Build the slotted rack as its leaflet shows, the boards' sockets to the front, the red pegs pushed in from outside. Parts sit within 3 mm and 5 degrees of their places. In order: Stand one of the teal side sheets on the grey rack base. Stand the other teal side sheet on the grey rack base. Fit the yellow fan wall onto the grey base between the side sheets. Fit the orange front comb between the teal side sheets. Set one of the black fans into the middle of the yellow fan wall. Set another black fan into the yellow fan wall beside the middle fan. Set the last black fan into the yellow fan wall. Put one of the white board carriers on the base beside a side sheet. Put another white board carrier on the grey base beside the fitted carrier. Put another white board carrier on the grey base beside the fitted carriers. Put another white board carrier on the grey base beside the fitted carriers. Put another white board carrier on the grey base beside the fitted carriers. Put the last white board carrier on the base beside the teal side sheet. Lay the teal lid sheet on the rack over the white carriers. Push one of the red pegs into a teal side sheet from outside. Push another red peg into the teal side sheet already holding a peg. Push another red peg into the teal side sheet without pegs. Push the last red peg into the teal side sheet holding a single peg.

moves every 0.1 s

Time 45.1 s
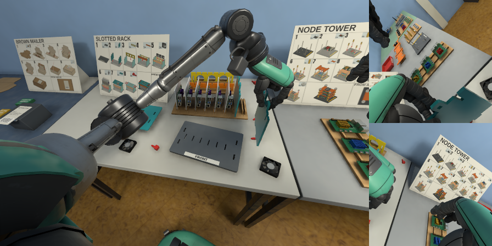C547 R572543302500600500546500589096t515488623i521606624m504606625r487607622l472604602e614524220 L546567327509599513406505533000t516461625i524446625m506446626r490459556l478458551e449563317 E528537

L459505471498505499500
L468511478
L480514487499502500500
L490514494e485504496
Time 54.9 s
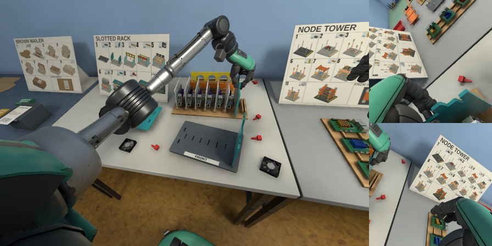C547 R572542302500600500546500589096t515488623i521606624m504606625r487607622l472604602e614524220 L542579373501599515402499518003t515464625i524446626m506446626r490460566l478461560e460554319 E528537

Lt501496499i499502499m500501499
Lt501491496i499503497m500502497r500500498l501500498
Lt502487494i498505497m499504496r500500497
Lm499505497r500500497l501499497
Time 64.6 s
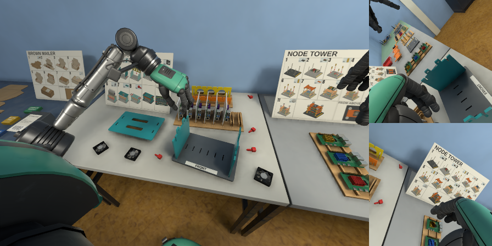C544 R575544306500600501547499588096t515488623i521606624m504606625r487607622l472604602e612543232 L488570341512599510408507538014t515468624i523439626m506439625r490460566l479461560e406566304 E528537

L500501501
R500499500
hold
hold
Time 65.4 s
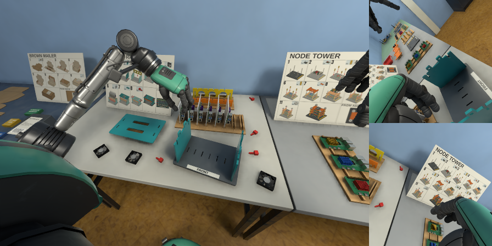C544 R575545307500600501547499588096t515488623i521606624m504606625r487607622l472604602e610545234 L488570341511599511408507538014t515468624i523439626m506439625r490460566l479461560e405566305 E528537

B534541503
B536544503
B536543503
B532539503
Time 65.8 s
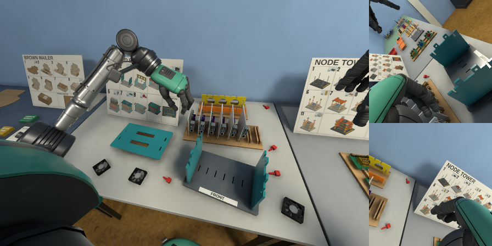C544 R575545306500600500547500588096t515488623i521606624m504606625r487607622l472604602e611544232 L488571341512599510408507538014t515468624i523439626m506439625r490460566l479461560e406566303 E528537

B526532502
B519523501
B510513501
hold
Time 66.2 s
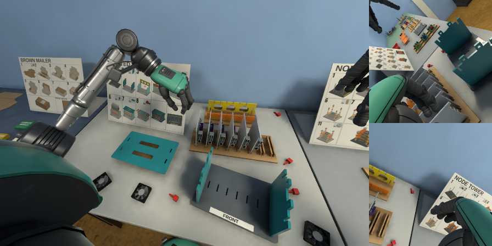C544 R575545306500600500547500588096t515488623i521606624m504606625r487607622l472604602e612544231 L488571341512599509408507538014t515468624i523439626m506439625r490460566l479461560e407566302 E528537

hold
hold
hold
hold
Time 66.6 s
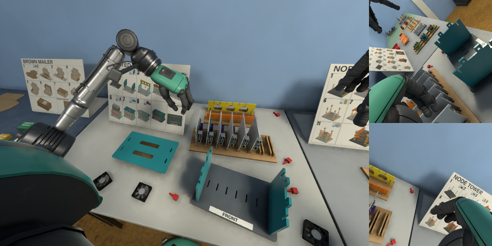C544 R575545306500600501547499588096t515488623i521606624m504606625r487607622l472604602e611544233 L488570341512599510408507538014t515468624i523439626m506439625r490460566l479461560e406566304 E528537

hold
hold
hold
L506502504500495500500t500501500i500499499m500499500
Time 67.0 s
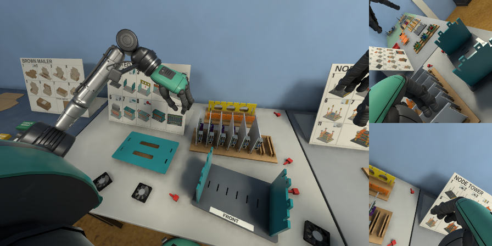C544 R575545306500600500547500588096t515488623i521606624m504606625r487607622l472604602e611544232 L488571341512599510408507538014t515468624i523439626m506439625r490460566l479461560e406566303 E528537

L513506511499489500500
L523510519498482500500
L531513524497476500500
L536514527497472500500
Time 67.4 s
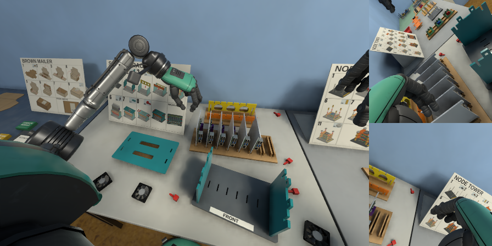C544 R575545306500600500547500588096t515488623i521606624m504606625r487607622l472604602e611544232 L496574348509599509401508515016t514469624i523438625m506438625r490460566l479461560e411568306 E528537

L537515529498470500500
L538516530498469500500
L538516530498468500500
L538516530498469500500
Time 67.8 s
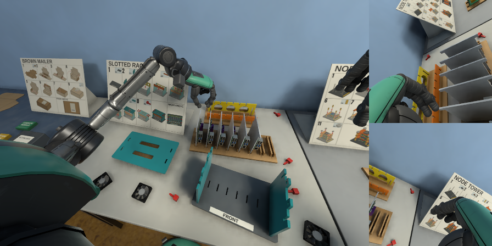C544 R575545306500600500547500588096t515488623i521606624m504606625r487607622l472604602e611544232 L511581360505600508404507473016t514469624i523438625m506438625r490460566l479461560e422571310 E528537

L538516531498469500500
L539516531498469500500
L539516530498469500500
L538516530498469500500
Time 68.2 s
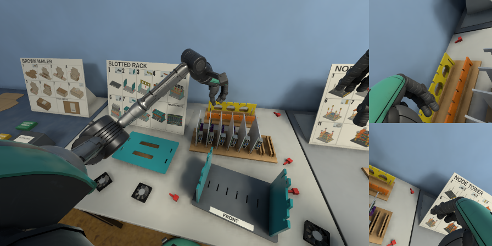C544 R575545306500600500547500588096t515488623i521606624m504606625r487607622l472604602e611544232 L526588373501600505424504435016t514469624i523438625m506438625r490460566l479461560e440572314 E528537

L537516531499469500500
L536515530499470500500
L534514527499472500500
L529512523499476500500
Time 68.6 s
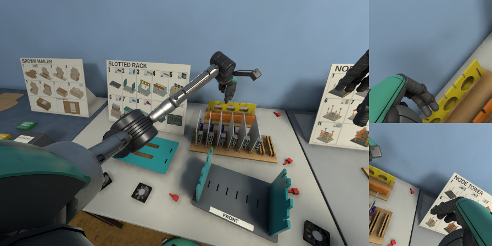C544 R575545306500600500547500588096t515488623i521606624m504606625r487607622l472604602e611544232 L540594385500600501457501410016t514469624i523438625m506438625r490460566l479461560e462568315 E528537

L524509519499480500500
L516506514500485500500
L511504509500490500500
hold
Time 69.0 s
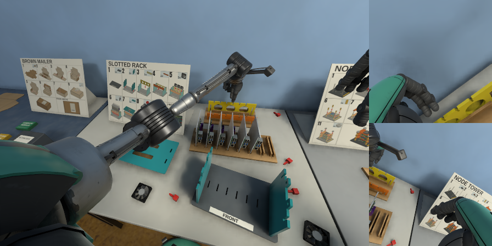C544 R575545306500600500547500588096t515488623i521606624m504606625r487607622l472604602e611544232 L548597391500600500478499402016t514469624i523438625m506438625r490460566l479461560e476561314 E528537

hold
L500500500
hold
hold
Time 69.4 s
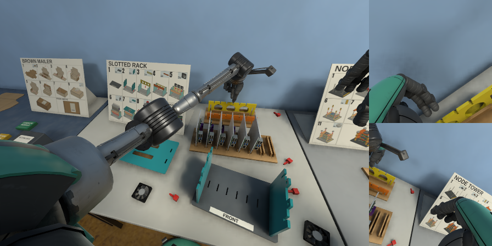C544 R575545306500600500547500588096t515488623i521606624m504606625r487607622l472604602e611544232 L548598391500600500479500402016t514469624i523438625m506438625r490460566l479461560e477560313 E528537

L497508501500499500500
L494516501500499501500
L494519501
L497514501t501498500i500501500m500503500
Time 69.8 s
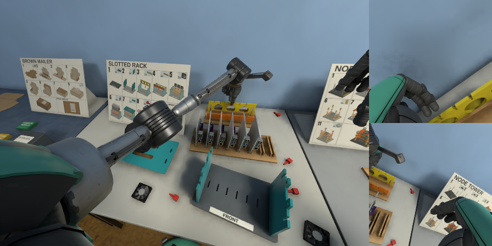C544 R575545306500600500547500588096t515488623i521606624m504606625r487607622l472604602e611544232 L547602392499600500480499402016t514469624i523438625m506438625r490460566l479461560e477562313 E528537

L499510500t501496500i500503500m500505500
L500505499m500505500
Lt500497501i500504501m500505500
Lt500497501i500504501m500505500
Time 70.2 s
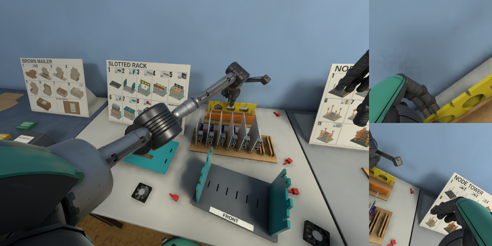C544 R575545306500600500547500588096t515488623i521606624m504606625r487607622l472604602e611544232 L546605392499600500480499402009t515465624i523440625m506443625r490460566l479461560e476563313 E528537

Lt500496500i500505500m500506500
Lt500494500i500507500
Lt500495499i500502499m500502499
L500500500t501491497i499503498m499504497r500500498l500499498
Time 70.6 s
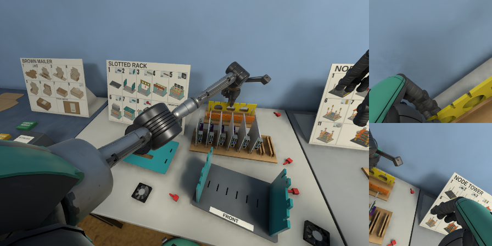C544 R575545306500600500547500588096t515488623i521606624m504606625r487607622l472604602e611544232 L546605392499600500480500402002t515463626i524446626m507446627r490460566l479461560e476563313 E528537

Lt501486495i499504497m499506496r500500497l500500497
Lt501486495i499505498m499507496l501500497
L500497500i499507498m500509496r500500497l501500497
L500487500r500500497
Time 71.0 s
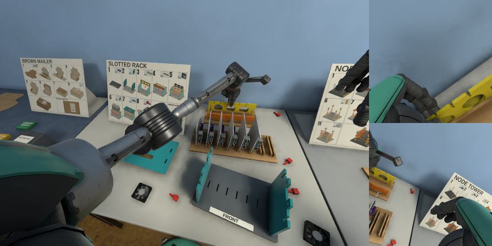C544 R575545306500600500547500588096t515488623i521606624m504606625r487607622l472604602e611544232 L546605392499600500480499402000t515461625i524446625m506446626r491460563l479461556e477563312 E528537

L500472500r500500497l500500498
L500453500t501486495i499506498r500500497l500500498
L499439497500500501500
L497433487r499499497l500499498
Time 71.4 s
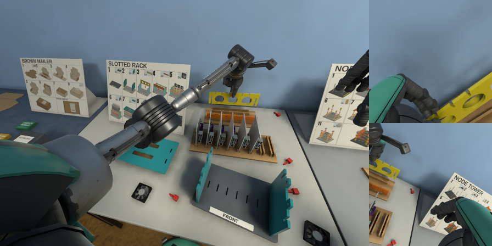C544 R575545306500600500547500588096t515488623i521606624m504606625r487607622l472604602e611544232 L546588391499600500480500402000t516462625i524446626m507447626r491460559l479461554e477557315 E528537

L496439473500501500500e489490508
L493457453501502500500
L490476437501503500500m498508496r500499499l500499499
L488491428501503500500
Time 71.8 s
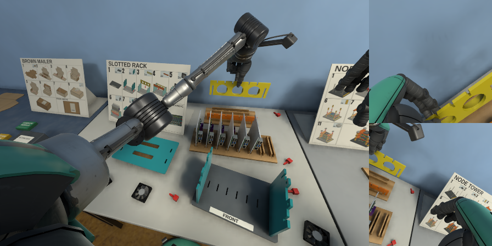C544 R575545306500600500547500588096t515488623i521606624m504606625r487607622l472604602e611544232 L544570375499600502478502403000t516462625i524446626m507447626r490459557l478459552e470560317 E528537

L488496427501503500500
L489499426500503500500r500499499l500499499
L489499426500503500500e490517494
L490498426501503500500e479488511
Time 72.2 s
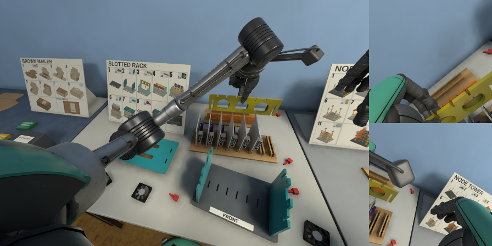C544 R575545306500600500547500588096t515488623i521606624m504606625r487607622l472604602e611544232 L540568345500600505474505404000t516462625i524446626m506447626r490458556l478458551e463570314 E528537

L490499426501503500500e472457525
L488500428500503501500e477441526
L487502432499503501500e490442518
L489505443499502501500e500456510
